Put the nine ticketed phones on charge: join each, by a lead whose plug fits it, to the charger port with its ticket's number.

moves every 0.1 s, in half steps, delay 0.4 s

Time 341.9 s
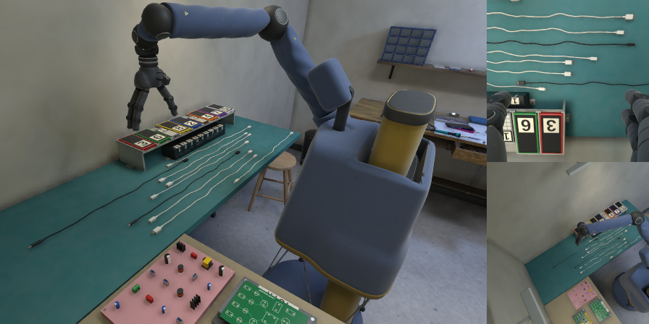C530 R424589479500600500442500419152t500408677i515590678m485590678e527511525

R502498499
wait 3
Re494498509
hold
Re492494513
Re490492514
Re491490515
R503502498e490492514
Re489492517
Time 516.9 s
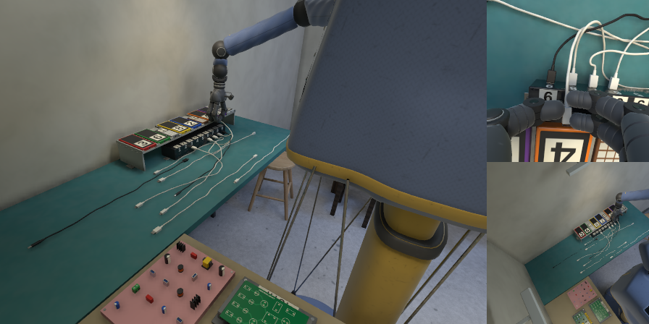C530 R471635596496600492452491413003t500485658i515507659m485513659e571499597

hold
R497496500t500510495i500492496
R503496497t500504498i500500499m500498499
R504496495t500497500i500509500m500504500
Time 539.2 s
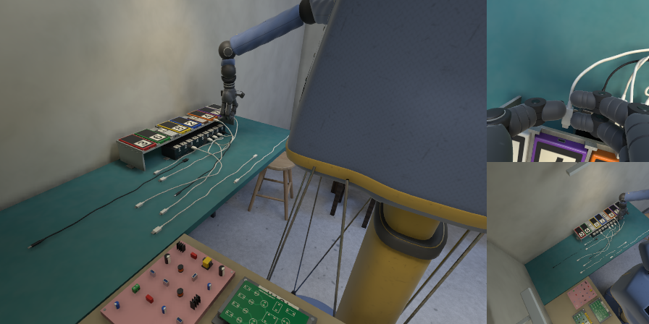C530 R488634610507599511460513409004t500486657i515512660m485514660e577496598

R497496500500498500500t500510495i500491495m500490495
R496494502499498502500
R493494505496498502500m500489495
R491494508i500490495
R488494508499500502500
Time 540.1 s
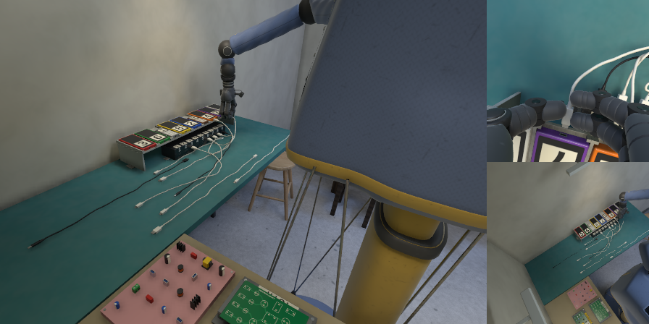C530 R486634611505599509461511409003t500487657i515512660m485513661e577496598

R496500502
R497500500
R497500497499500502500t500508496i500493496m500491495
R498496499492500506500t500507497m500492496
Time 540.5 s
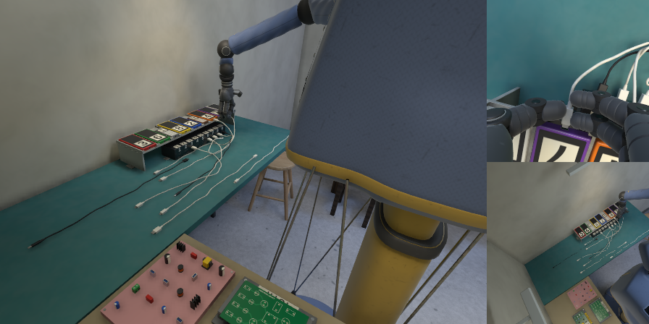C530 R484634613504600508461509408003t500487657i515512660m485513661e576496598

R500496500483500512500
R502496501479500513500t500508496m500491496
R502496501481500513500t500509495i500492495m500490495
R500496497492500506500t500510494i500491495m500489494
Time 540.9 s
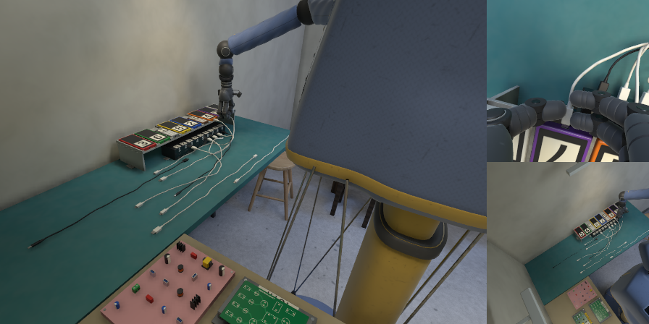C530 R483635613503600507461508408003t500487657i515512660m485513660e575497598

R497496497504500498500t500511494i500490495
R493496499507500495500
R490496502505502497500
R488496505
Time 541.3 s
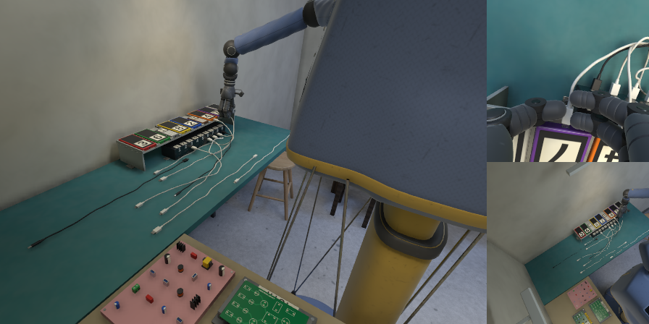C530 R483635613495600494461492408003t500487658i515511660m485513661e582499599

R486496507
Re477494499
hold
hold
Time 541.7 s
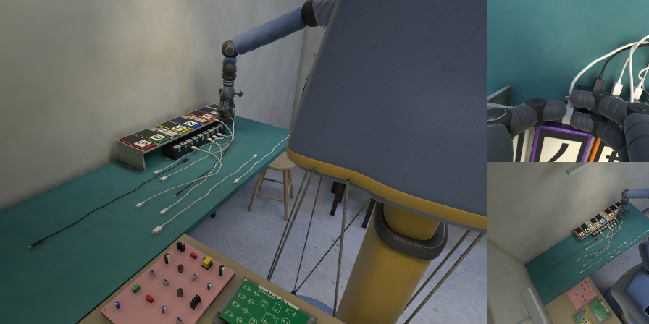C530 R483635613497600497460497408003t500487658i515511660m485514661e581498598

hold
R486494504505500497500t500515491i500486492m500483491
R486494504507500495500t500517489i500484490m500482490
R485496506496500502500
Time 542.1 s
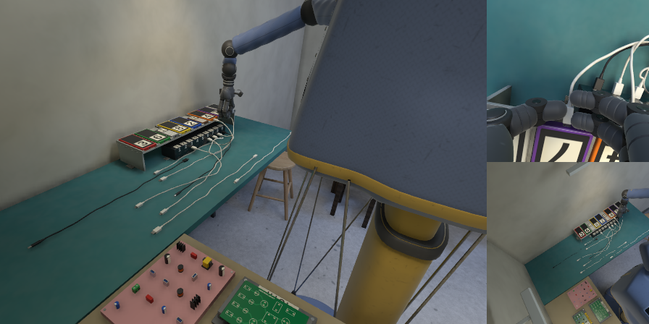C530 R483635614497600498460497408003t500487657i515512661m485514661e579497598

R484496507488500508500m500482490
R482494509496500505500t500517489
R480494509507500498500
R477494509505500497500
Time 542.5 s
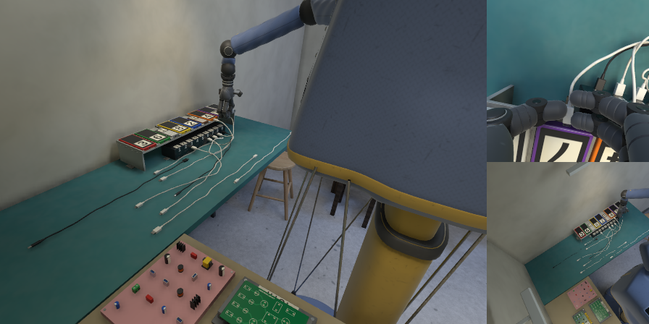C530 R483635614498600498460498408003t500488657i515512660m485514661e578497598

R475494508500500500500
R481496507
hold
hold
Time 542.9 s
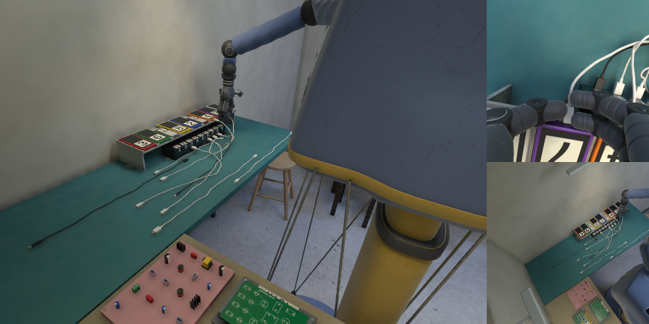C530 R482635614498600499461498408003t500488658i515512660m485515661e578498598

R493496499t500515490i500486492m500482490
R503496497500500500500t500506495i500495496m500491494
R504498495t500495500i500505499m500501497
R504496495t500491501i500509500m500505498
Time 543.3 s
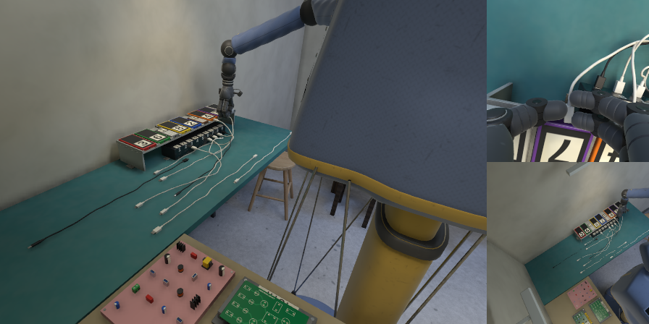C530 R482635615497600498461497408003t500488658i515511660m485515662e578498598

R504486495t500491502i500509501m500506499
R506474492t500492502m500505500
R511462483501508498500t500497501i500502500m500502500
R519454471501516498500t500500501
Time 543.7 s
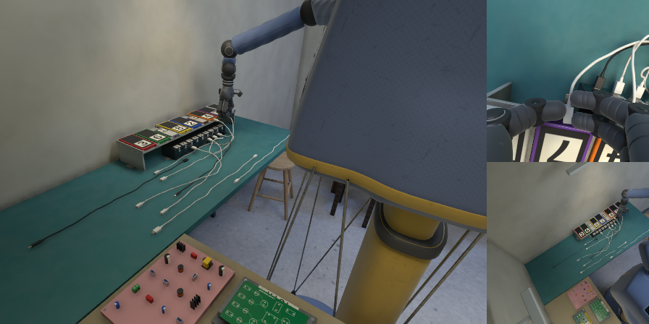C530 R482635614497600498462497408009t500484657i515515659m485516660e579497598

R529456456500526500500t500501500m500499500
R540462442498534499500
R547474427498540499500e548496501
R551490420500546497500
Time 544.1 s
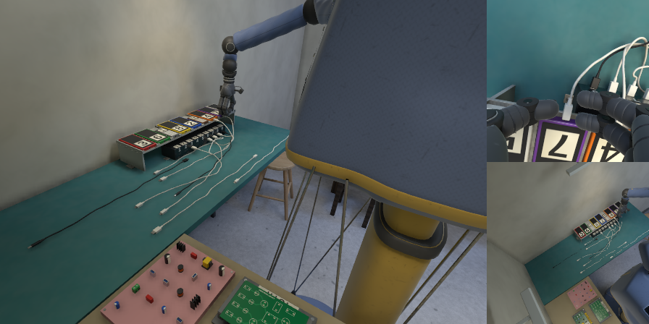C530 R484629612497600499458498409021t500477659i515520660m485521660e582496599

R548504417500550497500
R545514420498552499500
R543522424498552499500
R540530424498554499500e518518500
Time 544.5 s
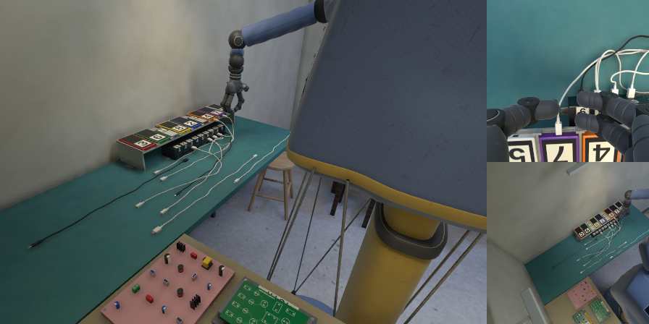C530 R494623597497600500431498428019t500478659i515520660m485520660e596494599

R536534426498554499500e508518499
R536536428498552499500e508522499
R533538429498552499500e501526498
R534542427498552499500e500524500
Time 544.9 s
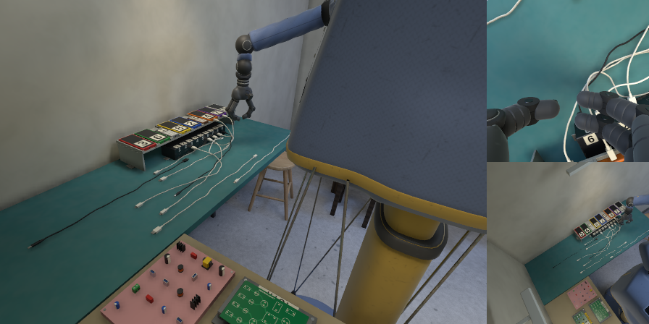C530 R504628580498600501408499461019t500478659i515520660m485520660e602498599

R534542424498550499500
R533542423498550499500
R530540423500546500500
R526532428500538500500
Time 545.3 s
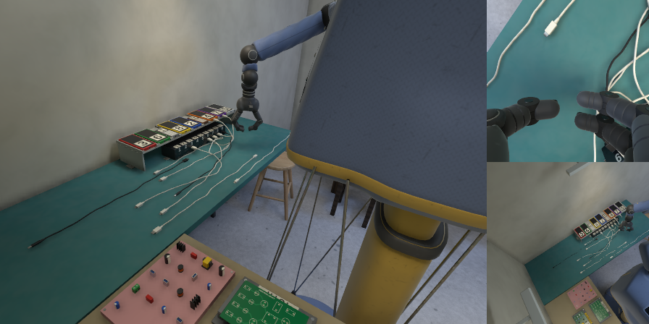C530 R510636566499600501400499496019t500478659i515520660m485520660e602502599

R519524436498530499500
R513516446497522500500
R510510459499514502500
R506504474500508500500e493504499
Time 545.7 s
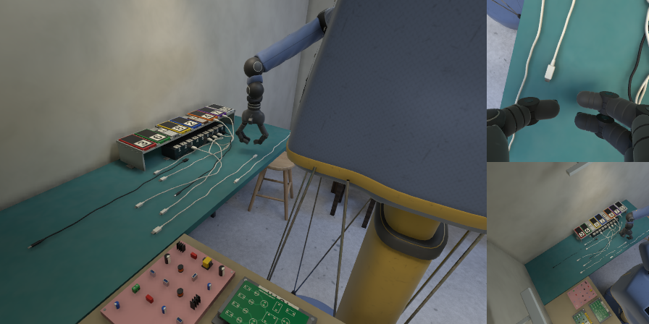C530 R517646550500600501405500532019t500478659i515520660m485520660e599508599

R504502485e494498501
hold
R500498497500500500500
hold
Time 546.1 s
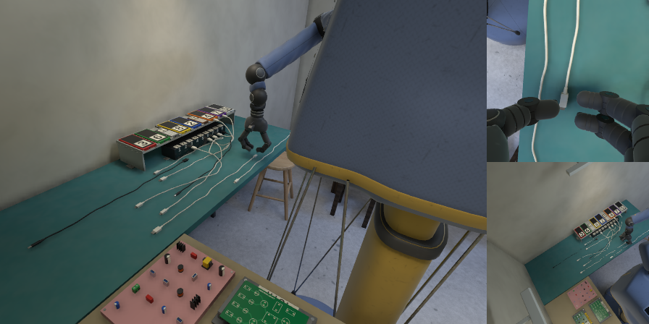C530 R520650540500600500411500546019t500478659i515520660m485520660e595513598

hold
R500506497
R500516497500502500500
R500524497
R500524497
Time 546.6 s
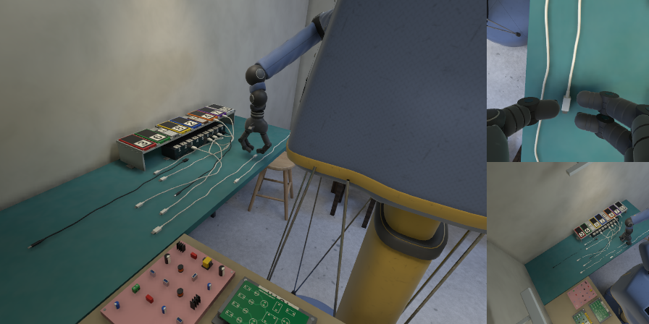C530 R520650539500600500411500546019t500478659i515520660m485520660e594512598

R500520497
R501516498
R501510498
R501504498
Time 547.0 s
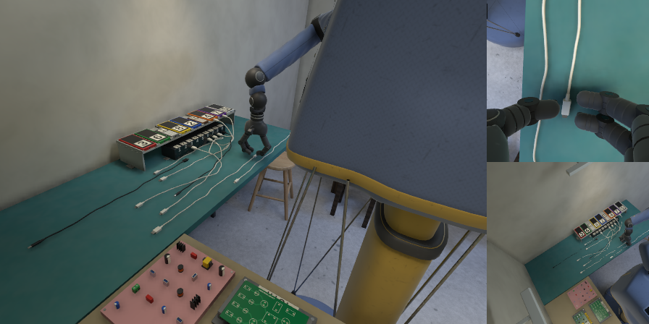C530 R520654539501600500412501547019t500478659i515520660m485520660e593514598

hold
hold
R500498497t500504500i500496500m500496500
R500500497t500505500m500495500
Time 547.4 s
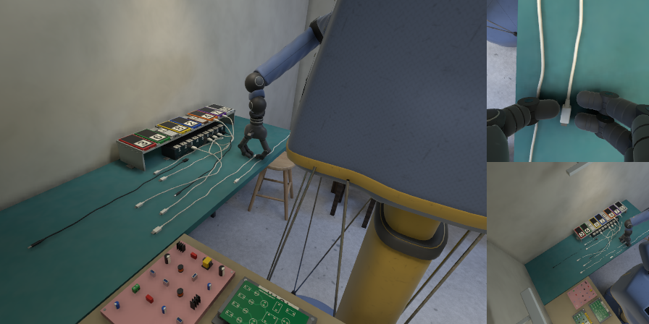C530 R520658539501600500412501547019t500478659i515520660m485520660e592517598

Ri500495500
Rt500504500i500495500m500495500
R501502498t500503500m500495500
Rt500503500i500496500
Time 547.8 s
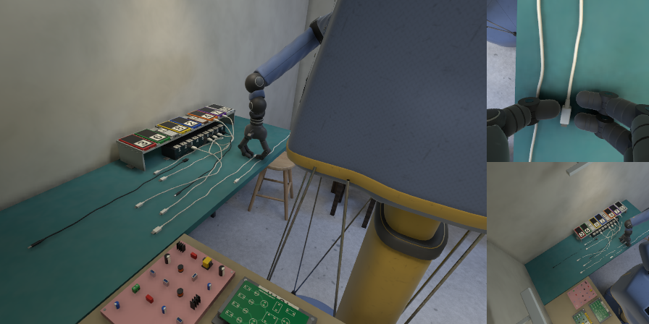C530 R520658539500600500412500547016t500480659i515518660m485518660e592517598

Rt500498500i500496500m500501500
Ri500495500
Ri500495500
hold
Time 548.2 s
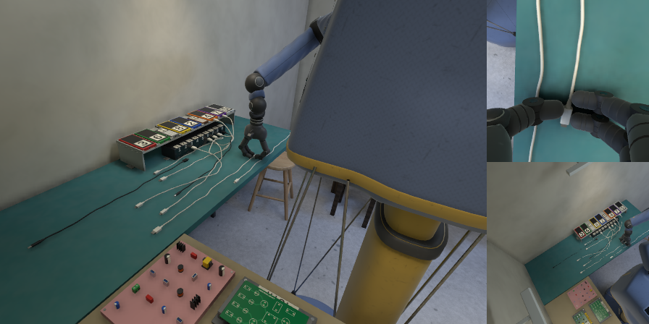C530 R520658539500600500412500547007t500484659i515513660m485513660e592517597

Ri500496501
Ri500495501
R503502497500500500500
Ri500495500
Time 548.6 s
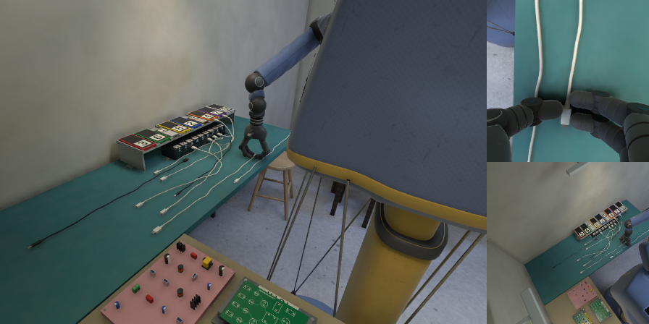C530 R520658539500600500412500547007t500482658i515510660m485514659e592517598

Rt500503499i500499499m500499500
Rt500508497i500496497m500495498
R504502495t500512494i500492495m500492496
Rt500512494i500491495m500491496
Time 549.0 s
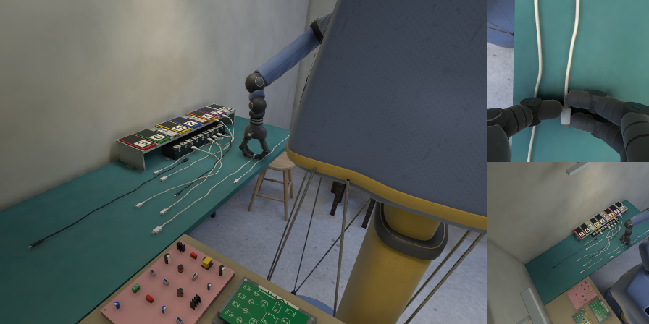C530 R519658539500600500412500547007t500481658i515507660m485515660e593517598

Rm500491496
Ri500490495
Rm500491496
Rt500511494
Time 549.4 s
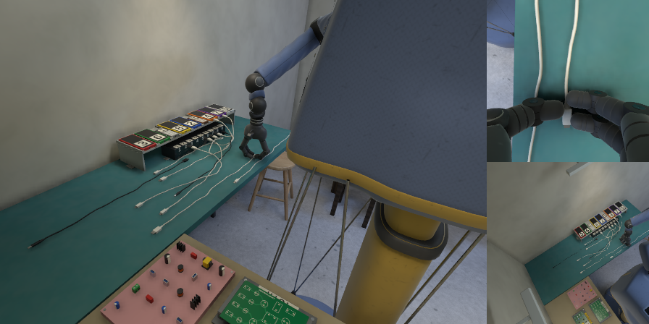C530 R520658539500600500412500547004t500484657i515507659m485514659e592517597

hold
hold
R503490500
R503482505500498500500
R503472518500492500500
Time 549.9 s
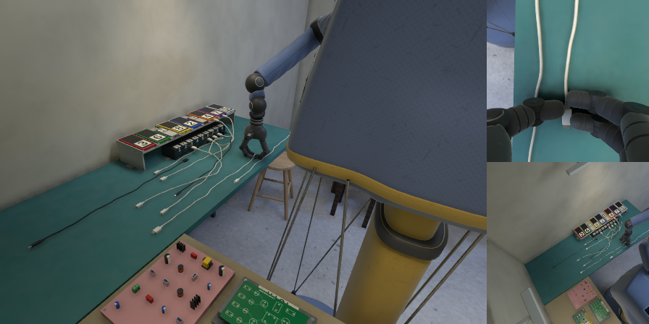C530 R520658539500600500412500547003t500485658i515507659m485514659e592517597

R503462531502484501500
R505458548502478501500
R506458565500470500500
R502458579500464500500e552468499
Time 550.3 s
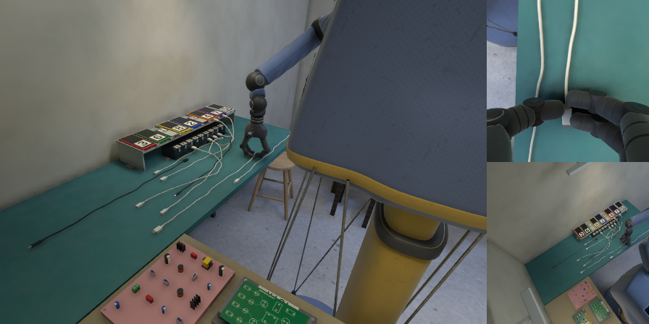C530 R520655541500600500411500545003t500485658i515507660m485514659e595515598

R500460591502460501500e551466498
R499464592502458501500e547472497
R496466593502456501500e539480496
R492466592502454501500e531482497
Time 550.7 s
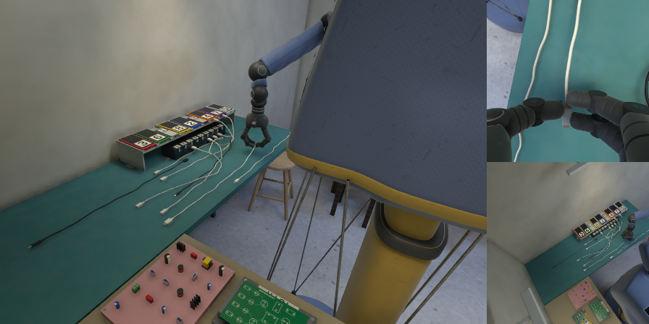C530 R521647553499600500404499527003t500485658i515507660m485514659e604510598

R487468591502454501500e520484498
R483472590500454503500e508486499
R481474588500454503500
R477474587502452501500
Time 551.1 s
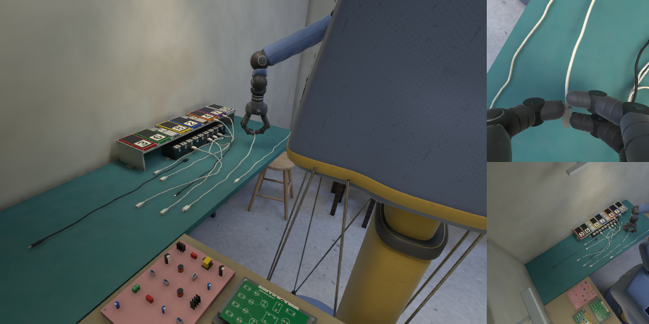C530 R520640574498600499400498495003t500485658i515507660m485514659e614504598

R473478586502452501500
R465484586500452503500
R464488582500454503500
R463494573502458501500e442492507
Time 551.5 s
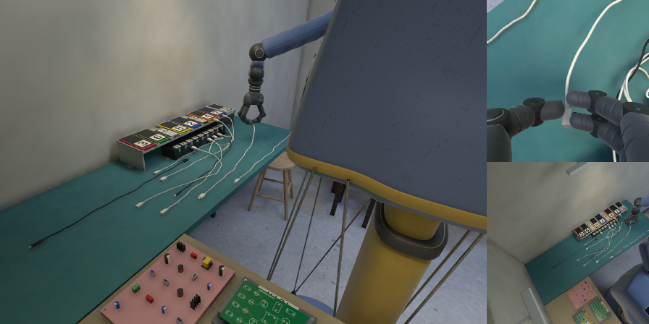C530 R516634595496600497408496460003t500485658i515507660m485513659e616500597

R462498562502462501500
R464500550502468501500
R472506537502476501500
R478506523502484501500
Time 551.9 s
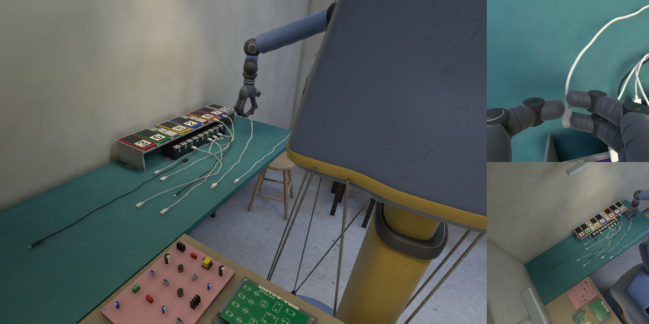C530 R509632614496600495429494430003t500485658i515507660m485513659e610499598

R487502513502490501500
R493498505
hold
hold
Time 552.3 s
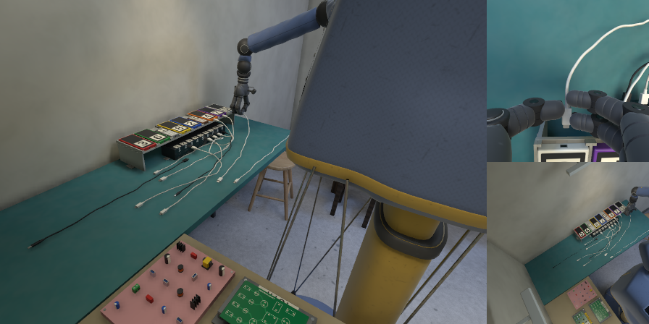C530 R501633625497600494447493416003t500485658i515507660m485513659e597498599

hold
R496496499
R493496502
R491496505497500500500
R488496505
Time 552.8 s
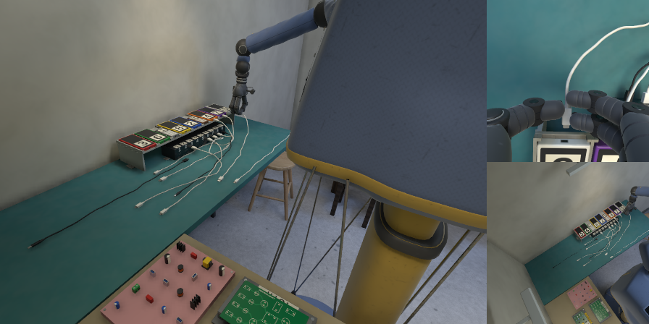C530 R500634626496600494448493415003t500485658i515507660m485513659e596498599

R486496507498502499500
R486496507
R489498504500500500500
R493500502
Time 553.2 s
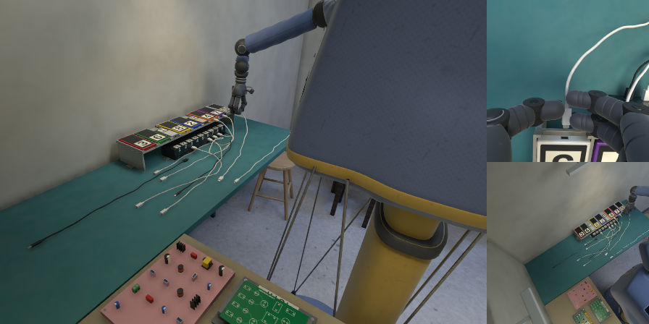C530 R498634627496600493448492415003t500484658i515507660m485513659e594499599

R497502500
R497500497
R497500497
R496500499
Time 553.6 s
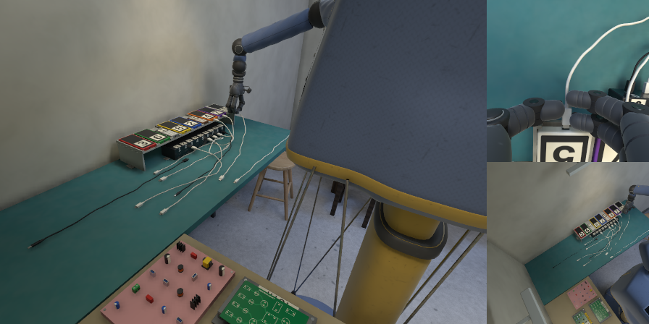C530 R495634629496600492448492415003t500484658i515507660m485513659e589499599

R494498501
R493496502
R492496504
R491496505
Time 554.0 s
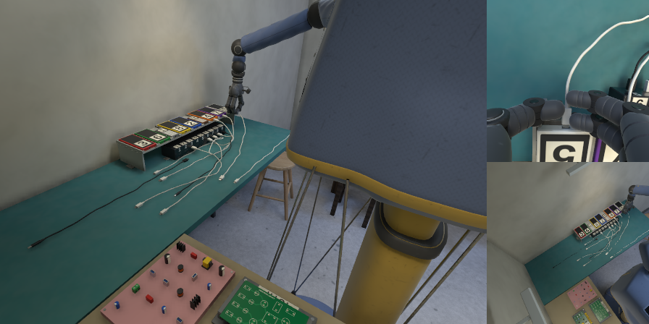C530 R494635630496600493448492415003t500485658i515507660m485513659e588500599

R489496504
R489496504e477502499
Re476496501
hold
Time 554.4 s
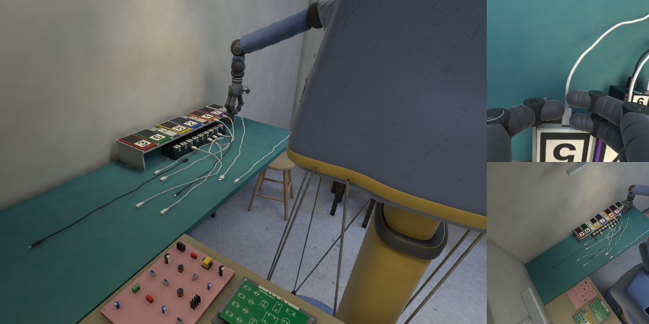C530 R493635630496600492448492415003t500485658i515507660m485513659e587500599

hold
R492496504
Rt500511494i500489494m500491497
R497496500t500507496i500495496m500495498
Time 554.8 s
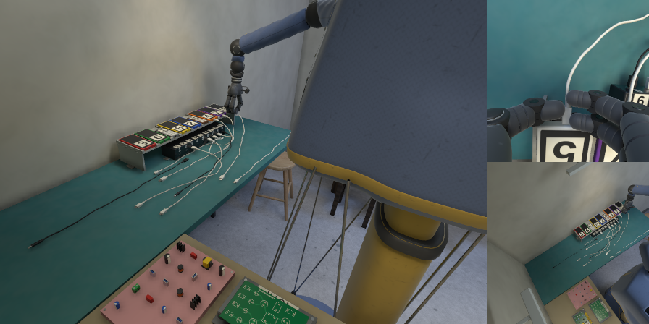C530 R493635631497600493448492415003t500485658i515507660m485513659e586499599

R501496496t500499499i500506498m500503500
R502496494t500493501i500513499m500508501
R501494496t500492502i500514500m500509501
R501486496t500492501m500509501
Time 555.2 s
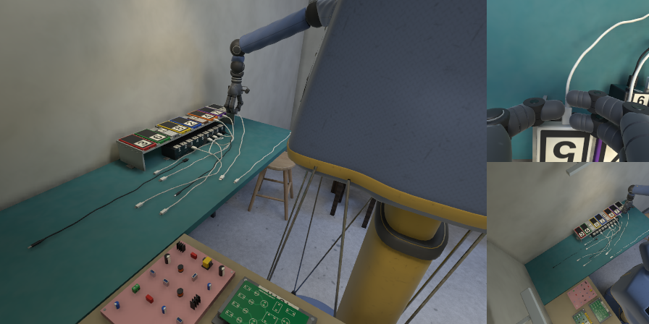C530 R493635631496600493448492415003t500485658i515507661m485513659e585499599

R501474493t500497500i500505501m500507502
R500460484501496498500i500501500m500505501
R497450472501492498500m500500501
R493446452500488500500m500498500
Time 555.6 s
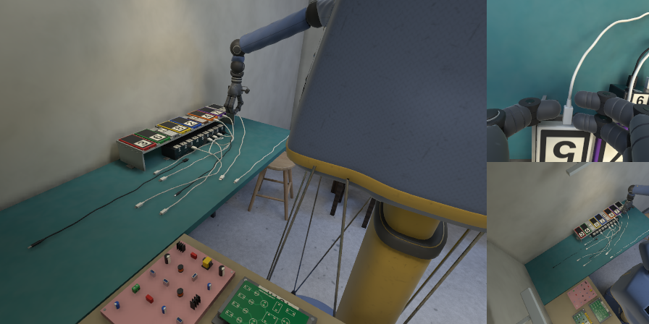C530 R493634630496600493448492415018t500478659i515519660m485519659e587499599

R485446433500484500500
R478454414501480498500
R472464399501476498500e480482499
R467478392500472500500
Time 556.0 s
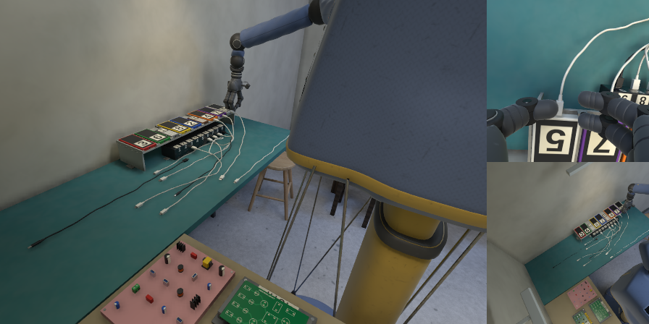C530 R492624624497600493453492412023t500477659i515522660m485523661e590494599

R466488391500470500500
R463500388500468500500
R460508392500468500500e446502497
R462512396500468500500e440502494
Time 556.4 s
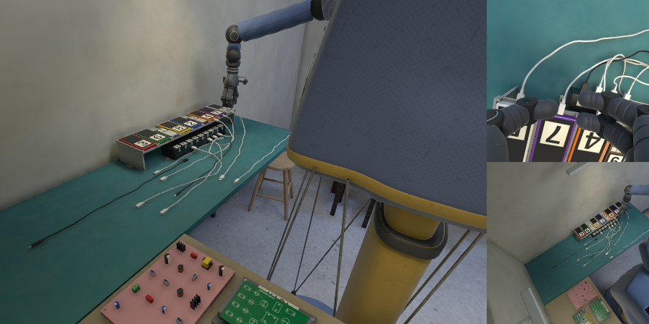C530 R487617607498600494467494406023t500477659i515522660m485522660e590491599

R459516396500466500500e435508493
R458520397499466502500e431510489
R456524399499466502500e428514487
R457526402500466503500e423514483
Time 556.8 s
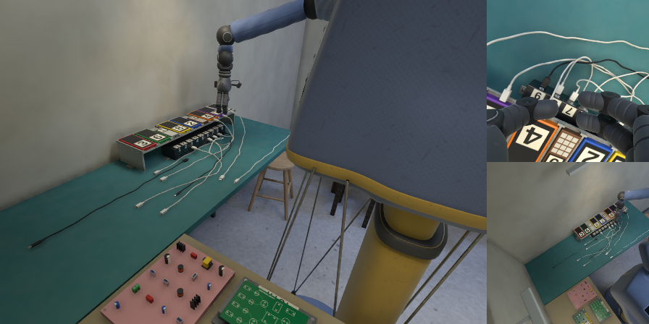C530 R477619580499600495494495400023t500477659i515522660m485522660e577490598

R457526402502464501500e418518479
R455526401500464503500e417514475
R457532402500466503500
R453528404500466503500
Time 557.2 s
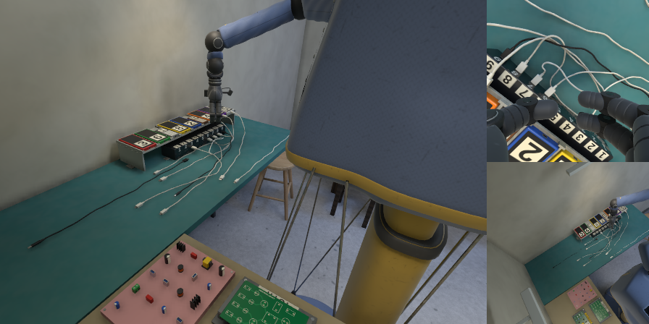C530 R468625558500600495520495402023t500477659i515522660m485522660e560492595

R454532405500466503500
R451530405500466503500e412520459
R448528405500468503500
R448528403500468503500
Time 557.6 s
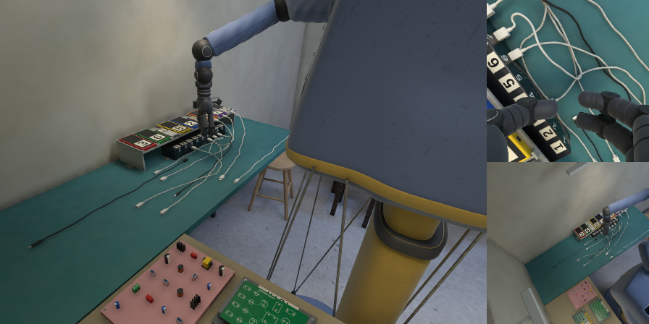C530 R457632537500600496546497411023t500477659i515522660m485522660e540496588

R447528404500470503500
R446526406500472503500e415524440
R444524407499474502500e416518435
R446522414499476502500
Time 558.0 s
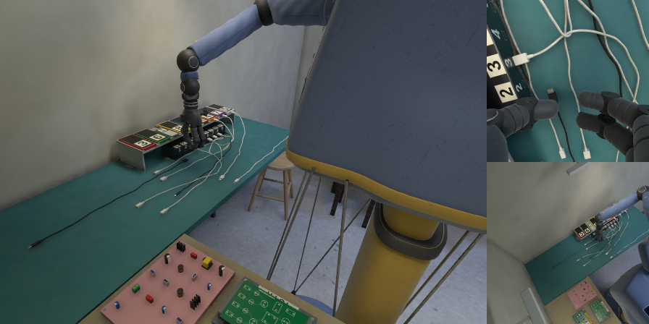C530 R447638519500600497565498424023t500477659i515522660m485522660e525499581

R452518424500480503500
R460514438500486503500
R469514453500490503500
R479514469499492502500
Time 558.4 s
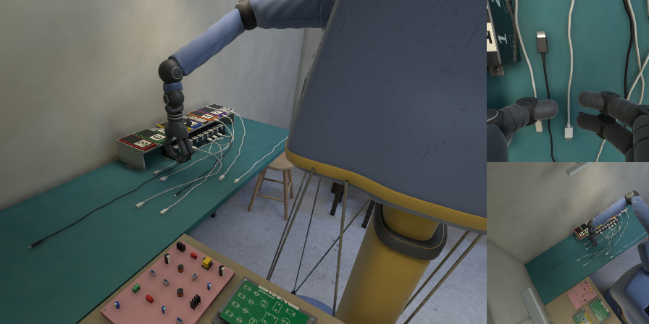C530 R434645498500600496580498440023t500477659i515522660m485522660e505504567

R490512481500496500500
R495506491
hold
hold
